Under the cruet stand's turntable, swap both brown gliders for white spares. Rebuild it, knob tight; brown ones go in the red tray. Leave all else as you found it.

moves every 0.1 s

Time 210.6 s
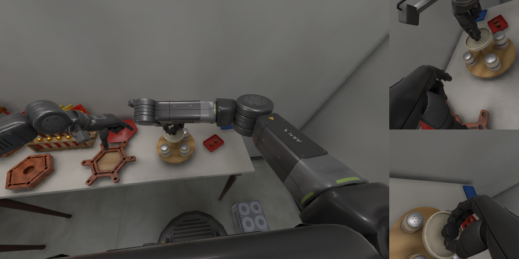C551 R478620351500600500566500575023t514527624i524566625m506565625r490542556l478542551e542568322 L427612333500600500442500419072t515512623i516394624m507456574r490460566l478461560e368555251 E494550

R501499500500553500500e455483491
R501498500500550500500e459484489
R501498500499540500500e466485490
R501498500499528500500e477489491
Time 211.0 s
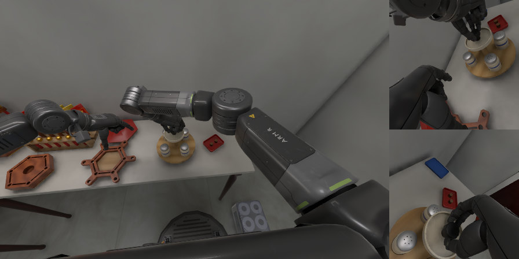C551 R478620351501600500598499520023t514527624i524566625m506566625r490542556l478542551e526561318 L427612333500600500442500419072t515512623i516394624m507456574r490460566l478461560e368555251 E494550

R502498500500514501500
hold
hold
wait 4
R501498500500499500500t502510498i499496499m500496499
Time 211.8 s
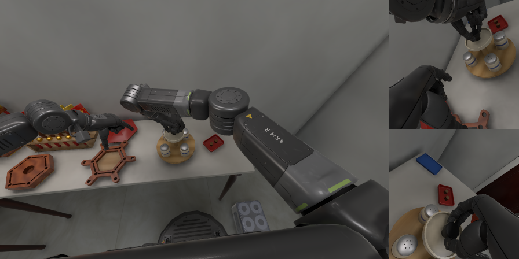C551 R478620351500600500599500513024t514527624i524566625m506566625r490542556l478542551e524560317 L427612333500600500442500419072t515512623i516394624m507456574r490460566l478461560e368555251 E494550

R501499500500496500500t500502500i500499500m500499500
R502499500500487500500t500499500i500501500m500501500
R501499500500477500500t500499500i500502500m500502500
R501499499500464500500t500499500i500502500m500502500
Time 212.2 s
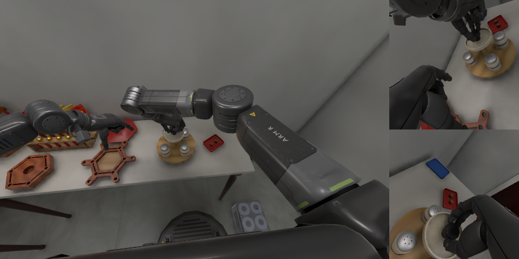C551 R478620351500600500595499531027t514524625i524567625m506567626r490542556l478542551e527559319 L427612333500600500442500419072t515512623i516394624m507456574r490460566l478461560e368555251 E494550

R501499498499454500500t500498500i500503500m500503500e534499511
R502499498499449500500t500495500i500505500m500505500r500499502l500499502e540503511
R502499499500448501500i500504500r500499504l500499503
R501499499500448501500t501498499l501498505
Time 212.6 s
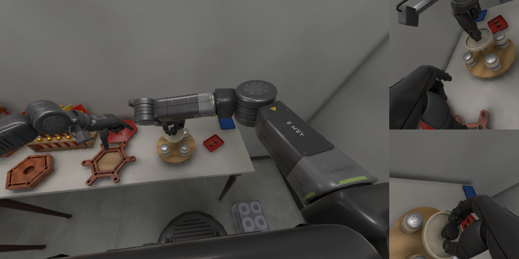C551 R478621351500600500550500586036t514521625i524572625m506572626r490541558l478541553e543559324 L427612333500600500442500419072t515512623i516394624m507456574r490460566l478461560e368555251 E494550

R501499499500448500500t501500500r500499506l501499503
R501499498500448500500m501500499l501498504e543488503
R501499498500448500500r500499505
R501499499500449501500r500500502l501499503e539491498
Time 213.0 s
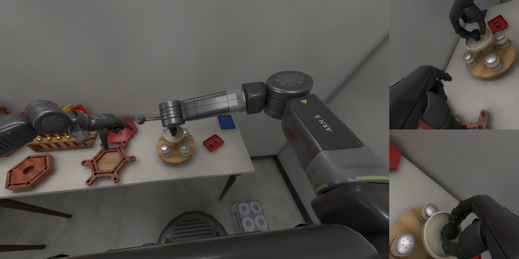C551 R478620351501600500475500597037t515521625i524572625m506573625r490540564l479539558e562554325 L427612333500600500442500419072t515512623i516394624m507456574r490460566l478461560e368555251 E494550

R501499500500450501500r500500502l500500502
R501498500499456501500
R501499500499461500500
R501499500500466500500
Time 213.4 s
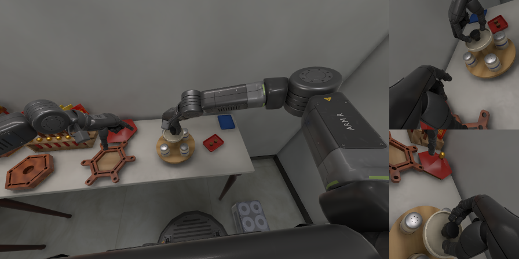C551 R478620351501600500420501560037t515521625i524572625m507573625r490540566l478539559e572551324 L427611333500600500442500419072t515512623i516394624m507456574r490460566l478461560e367555251 E494550

R501499500500468501500
R501499500500469501500
R501499500500469500500
R501498500500465500500e493534499
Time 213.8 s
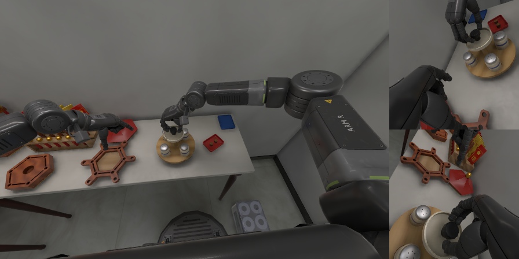C551 R478620351501600500401501517037t515521625i524572625m507573625r490540566l478539559e573554324 L427611333500600500442500419072t515512623i516394624m507456574r490460566l478461560e367555251 E494550

R501498499500462501500e487545497
R501500499500458501500t500504500i500497500m500497500e475537498
R501500499501454500500t500506500i500495500m500496500
R500499499501452500500t500506500i500495500m500496500
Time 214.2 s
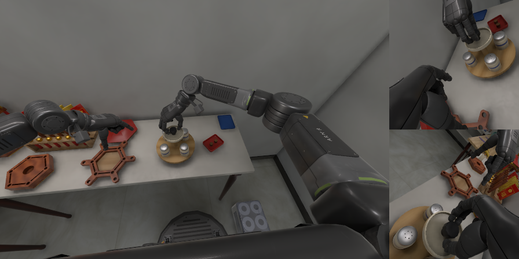C551 R478620351500600500410500457031t515524625i524570625m507570625r490540566l478539559e563568323 L427612333500600500442500419072t515512623i516394624m507456574r490460566l478461560e367555250 E494550

R500498499500460500500t500505500i500495500m500496500
R501499498500473500500t500501500i500499500m500496501
R502499499501497500500t500505499i500499500m499500500
R502499500501519499500t500511497i499497499m500499499r500500498l501500498
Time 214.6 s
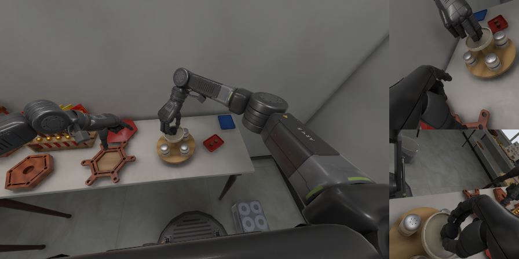C551 R478620351499600499432499427027t516525625i524567626m506566626r490540566l478539559e552568323 L427611333500600500442500419072t515512623i516394624m507456574r490460566l478461560e368555250 E494550

R503500500501537499500t500515496i499494498m500497498r500500497e541500500
R502499499501547500500t501510498i499495499m500497499l501500497
R501499499500546501500t502510498i499493499m500495499r500500497
R501499499500543501500t503511497i499492498m500494498r500500497l501500497
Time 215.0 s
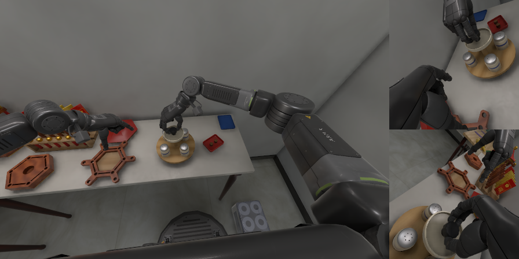C551 R478620351500600500402500479024t514528624i524567625m506567625r490540563l479539557e569567323 L427611333500600500442500419072t515512623i516394624m507456574r490460566l478461560e367555251 E494550

R501499499500540500500t503513497i499492498r500500497e521484499
R501499499500537500500t504514496r500500497l500500498e514488499
R501499499500537500500t504515496r500501497l500500498
R501499499500538500500l500501498
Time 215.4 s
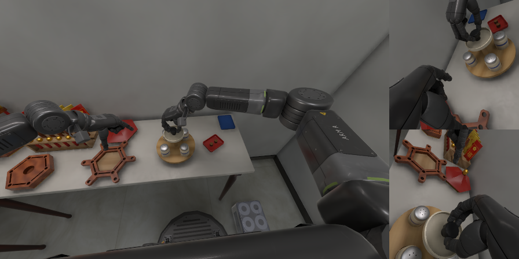C551 R478620351501600500407500536024t514528624i524567625m507566625r490540559l479539554e576563323 L427612333500600500442500419072t515512623i516394624m507456574r490460566l478461560e367555251 E494550

R501499499500539500500
R500499499500541500500i498492498m499494498r499501498l500501499
R500499499500546500500
R500499500500551500500
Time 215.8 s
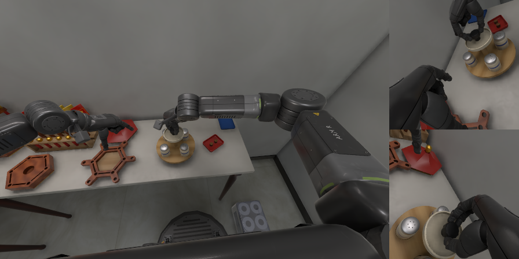C551 R478620351500600500445500583024t515528624i524567625m506566625r490541557l479540552e571565323 L427612333500600500442500419072t515512623i516394624m507456574r490460566l478461560e367555251 E494550

R500499500500552500500t504514496r500501499l500501499e460508503
R501499500500554500500
R501499500500554499500
R501499500500553499500e449507495
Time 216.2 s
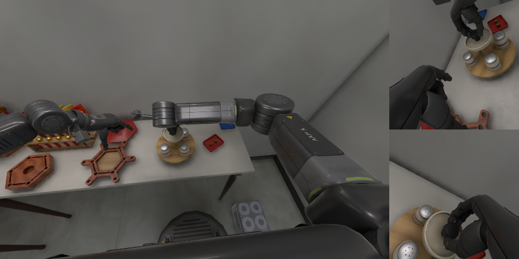C551 R478620351499600500518500598024t515527624i523566625m506565624r490542556l478541551e553569323 L427611333500600500442500419072t515512623i516394624m507456574r490460566l478461560e367555251 E494550

R501499500500553499500e450493495
R501499500500553499500e451485494
R501499500499553499500e453485491
R501499500499551500500e456483490
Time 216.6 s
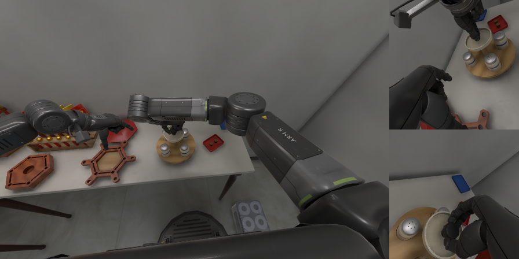C551 R478620351500600500582500557024t514527624i523566625m506565624r490542556l478541551e534566321 L427612333500600500442500419072t515512623i516394624m507456574r490460566l478461560e368555251 E494550

R501499500500543500500e465483490
R501498500500531500500e475488491
R501498500499517500500t505515496m500496499r500501500
hold
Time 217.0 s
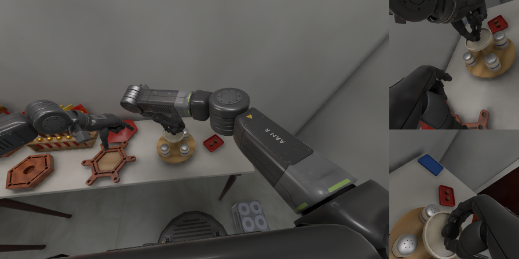C551 R478621351500600501599500514024t514527624i523566625m505566625r490542556l478541551e524561317 L427612333500600500442500419072t515512623i516394624m507456574r490460566l478461560e368555251 E494550

hold
hold
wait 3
R501499499500500500500
Rt506515496m500495498
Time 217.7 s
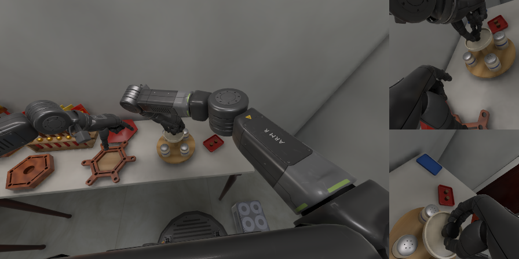C551 R478621351500600501599500513024t515527624i523566625m505566625r490543556l478541551e523561317 L427612333500600500442500419072t515512623i516394624m507456574r490460566l478461560e368555251 E494550

hold
hold
hold
R502499500499499501500t502508498i500496499m500498499
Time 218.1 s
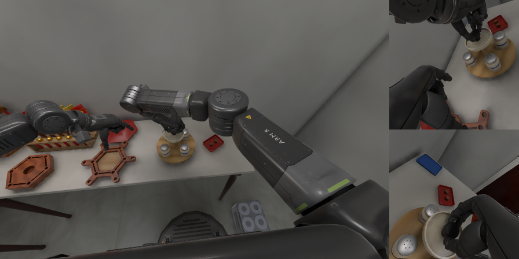C551 R478621351500600501599500513024t516527624i523567625m505566625r490543556l478541551e523561317 L427612333500600500442500419072t515512623i516394624m507456574r490460566l478461560e368555251 E494550

R502499501499496501500t499500500i500499500m500500501
R502499501499488500500t500499500i500501500m500501500
R501499500499477500500t500499500i500502500m500502500
R501499499499464500500t501499500i500503500m500502500
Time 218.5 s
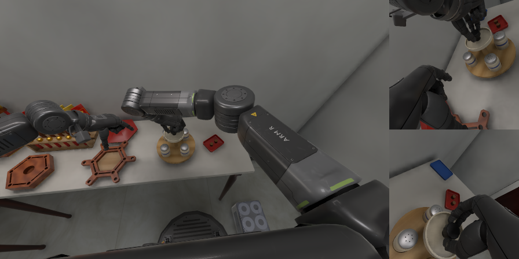C551 R478621351500600501593500538028t515525624i524568625m505568625r490543556l478541551e527560319 L427612333500600500442500419072t515512623i516394624m507456574r490460566l478461560e368555251 E494550

R502499499499454500500t500498500i500503500m500503500e532495512
R502499498500449500500t500495500i500504500m500505500r500499502l500500502e539503511
R502498498500448500500t499495500m501504500r500498506l500499503
R501498498500449500500r500499505l501498506
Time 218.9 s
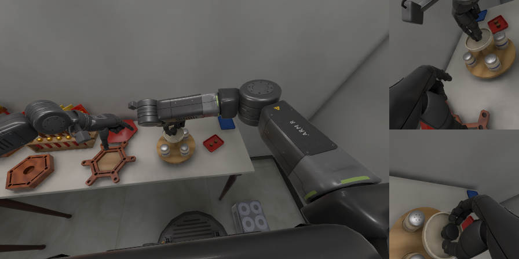C551 R478621351500600500542500591037t515520624i524572625m506573625r490541560l478541554e543559324 L427612333500600500442500419072t515512623i516394624m507456574r490460566l478461560e368555251 E494550

R501499498500449500500t500499500r500499503
R501499499500448500500t500501500r500500502l500500503e545490503
R501499499500448500500r500500502l500500502
R501499499499448501500r500500502l500500502e539490498
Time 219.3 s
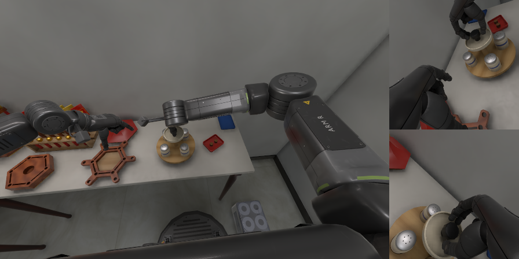C551 R478621351501600500466500594037t515520624i524572625m506573625r490541563l478540558e562555325 L427612333500600500442500419072t515512623i516394624m507456574r490460566l478461560e367555251 E494550

R501499499499449501500r500500502
R501499499500455501500r500500502
R501499500500461501500
R501499500499465500500r500499501
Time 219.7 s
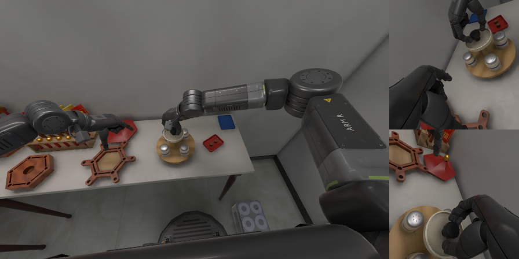C551 R478621351501600500416501554037t515521624i524572625m506573625r490541565l478539559e573552324 L427612333500600500442500419072t515512623i516394624m507456574r490460566l478461560e367555251 E494550

R501498501500466500500r500499501
R501498501500468501500
R501499500500469501500
R501499499500465500500e493536498
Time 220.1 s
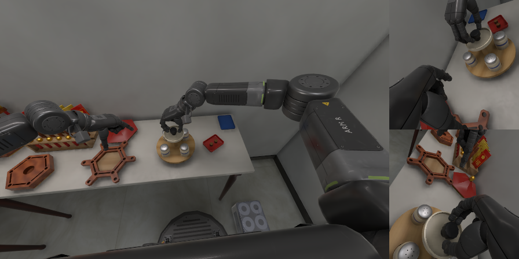C551 R478621351500600500400500509037t515521625i524572625m506573625r490540566l478539559e573555324 L427612333500600500442500419072t515512623i516394624m507456574r490460566l478461560e367555251 E494550

R501499499500462500500e484545497
R502500499500459500500t500504500i500496500m500497500
R501500499501453500500t500505500i500495500m500495500
R500498499501452501500t500505500i500495500
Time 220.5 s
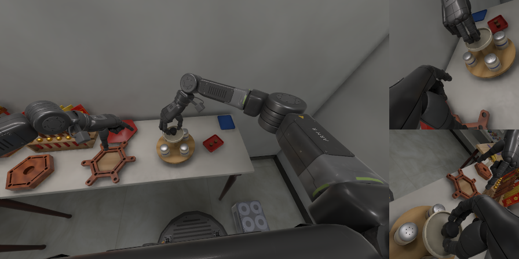C551 R478621351500600500415500447029t515524624i524569626m506569625r490540566l478539559e562568323 L427612333500600500442500419072t515512623i516394624m507456574r490460566l478461560e367555251 E494550

R500499498500460500500t500505500i500499500m500495500
R501499499500476500500t500501500i500499500m500500501
R502499499501499500500t500506498i500497499m500498499r500500499
R502499499501521499500t500512497i499494498m500497498r500500497l501500498
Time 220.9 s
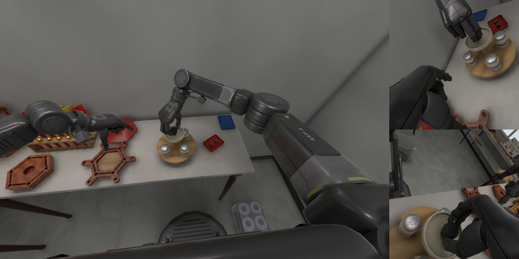C551 R478621351500600500428500431026t515526624i524567625m506567625r490540566l478539559e552568323 L427612333500600500442500419072t515512623i516394624m507456574r490460566l478461560e368555251 E494550

R503499500500538499500t500515496i499493498m500495497
R502499500500547500500t502513497r500500497l501500497e546499498
R501499499501546501500i499493499m500494499r500500497
R501499499501542501500t503512497r500500497l500500498
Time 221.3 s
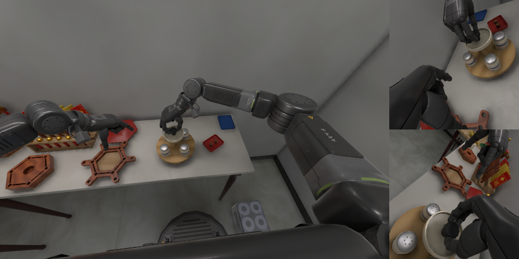C551 R478621351500600500401500489024t514527624i524567625m506567625r490540562l479540556e569568323 L427612333500600500442500419072t515512623i516394624m507456574r490460566l478461560e367555251 E494550

R501499499500540501500r500500497l500500498
R501499499500538500500t503513497i499493498r500500497l500500498
R501499499500538500500
R501499499500539500500t503513497r500501498l500501498
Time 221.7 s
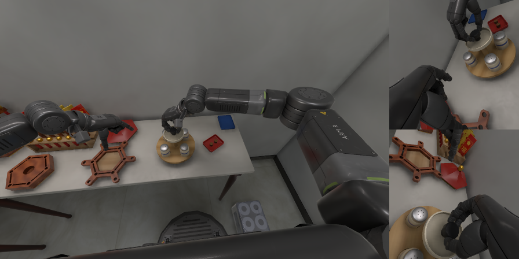C551 R478621351500600500410500544024t514527624i524566625m507566625r490540559l479540554e576563323 L427612333500600500442500419072t515512623i516394624m507456574r490460566l478461560e367555251 E494550

R501499499500540500500
R501499499500542500500
R501499499500547500500t504513497m499495498r499501499l500501499
R500499500500551500500
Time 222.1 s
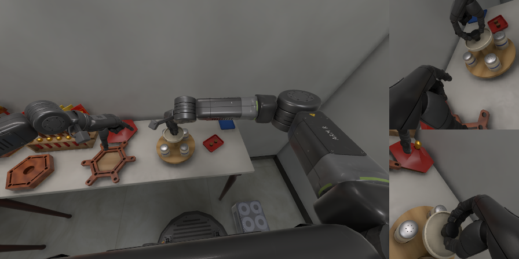C551 R478621351500600500456500590024t515527624i524566625m506566625r490541557l478541552e570565323 L427612333500600500442500419072t515512623i516394624m507456574r490460566l478461560e367555251 E494550

R500499500500553500500
R500499500500553500500r500501499l500501499e454510500
R501499500500554500500
R501499500500553499500e450504495
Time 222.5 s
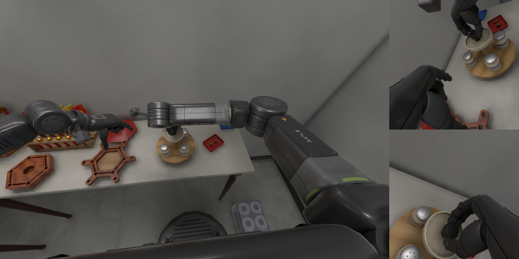C551 R478621351499600500532500595024t515527624i524566625m506565625r490542556l478542551e552570323 L427612333500600500442500419072t515512623i516394624m507456574r490460566l478461560e367555251 E494550

R500500500499553499500e449488495
R501499500499553499500e452480494
R501499500500554499500e454485490
R501499500500550499500e458485489
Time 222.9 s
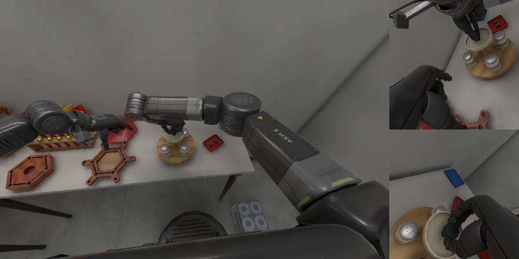C551 R478621351500600501589500545024t514527624i524566625m506566625r490542556l478542551e533566320 L427612333500600500442500419072t515512623i516394624m507456574r490460566l478461560e368555251 E494550

R501499500500539500500e467485491
R501499500499528500500e478489491
R501498500499515500500
hold
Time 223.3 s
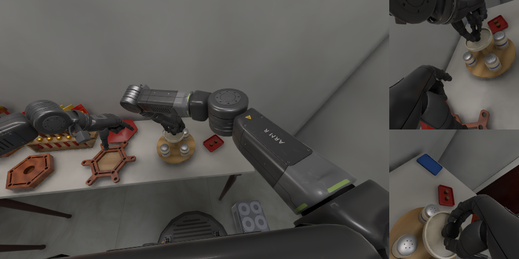C551 R478621351500600501599499513024t514527624i524566625m505566625r490542556l478542551e523561317 L427612333500600500442500419072t515512623i516394624m507456574r490460566l478461560e368555251 E494550

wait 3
Rt505514496r500501500
hold
R501499499500500500500
hold
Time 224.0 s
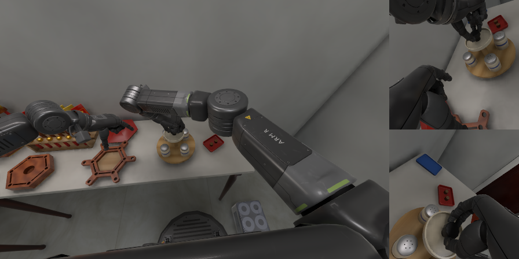C551 R478621351501600501599499513024t515527624i524566625m506566625r490543556l478542551e523561317 L427612333500600500442500419072t515512623i516394624m507456574r490460566l478461560e368555251 E494550

hold
hold
R502499500499499501500t503509498i499495499m500497499
R502499500499496501500t501503500i500498500m500499500
R502499500499487501500t500499500i500501500m500501500
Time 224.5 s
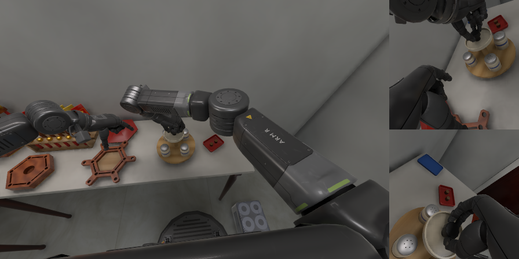C551 R478621351500600501599500514024t515527624i524567625m505566625r490543556l478542551e524561318 L427612333500600500442500419072t515512623i516394624m507456574r490460566l478461560e368555251 E494550

R502499500499477500500t500499500i500501500m500502500
R502499500499464500500t500499500i500502500m500502500
R501499499499453500500t500498500i500503500m500503500e532495512
R502499498499448500500t499496500i500504500m500504500e539503511
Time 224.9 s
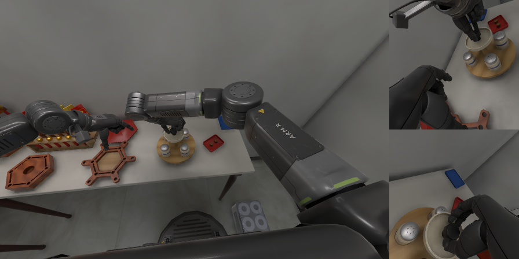C551 R478621351500600500579500561029t516524625i524569625m505569625r490543556l478542551e535559322 L427612333500600500442500419072t515512623i516394624m507456574r490460566l478461560e368555251 E494550

R502499498500448500500t499496499
R501498498500448500500t500498500
R500499498500448500500i500501500r500499502l501498502
R500499499500448501500m501501500r500498506l500499502e544489503
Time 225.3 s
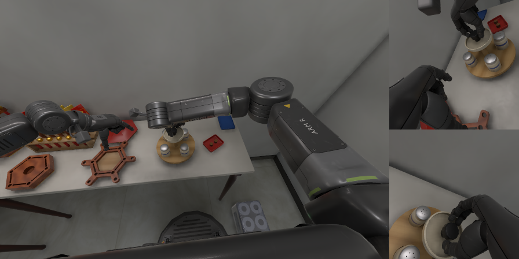C551 R478621351500600500513500599036t515521624i524572625m505572625r490542557l478542551e553557325 L427612333500600500442500419072t515512623i516394624m507456574r490460566l478461560e367555251 E494550

R501499499500447501500i500501500l500499504
R502499499500447500500r500499503l500499503
R502499499500449500500r500500502l501498504e534492496
R501499499499455501500r500500502l501498503
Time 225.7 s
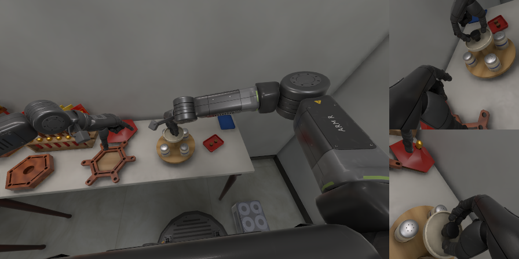C551 R478621351501600500438500579037t515521625i524573625m506573625r490540562l478540556e570554325 L427612333500600500442500419072t515512623i516394624m507456574r490460566l478461560e367555251 E494550

R501498500499463501500l501499504
R501500500500465500500r500500502l500500502
R501499501500467501500r500500502
R501498501500468501500r500500502l500500501
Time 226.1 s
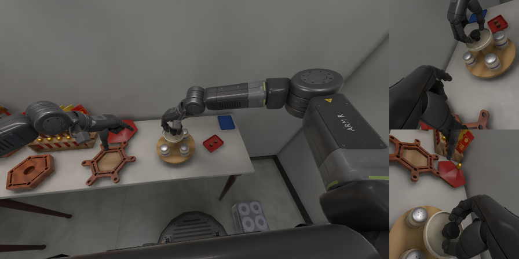C551 R478621351501600500407500536037t515521625i524573625m506573625r490540565l479539559e574552324 L427612333500600500442500419072t515512623i516394624m507456574r490460566l478461560e367555251 E494550

R501498500500469500500
R500499499500465500500e491535499
R500499499500460500500e483546497
R502500499500457500500t500505500i500496500m500497500
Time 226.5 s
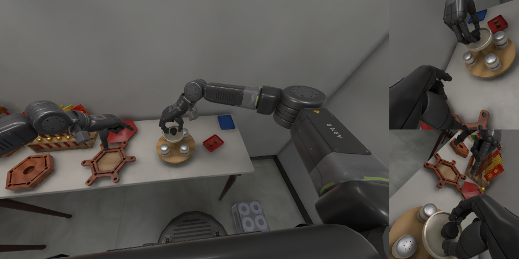C551 R477621351500600500401500485037t515521625i524573625m506573625r490540566l479539560e570565323 L427612333500600500442500419072t515512623i516394624m507456574r490460566l478461560e367555251 E494550

R502499499500453500500t500506500i500495500m500496500
R501499499500451500500i500495500m500496500
R500499498500460501500t500505500i500495500m500496500
R501499499501475500500i500496500m500496500
